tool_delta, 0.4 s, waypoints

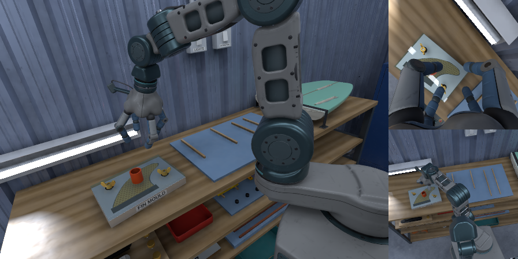R -190 279 575, -29 94 17, 80 14 58, 70, tips 0 -45 158, 44 0 158, 0 44 158, -44 0 158. Base. Camera 445, -4 43 90, 100 10 0

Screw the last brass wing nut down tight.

R511550466507514509499t500500501i500500500m500499500
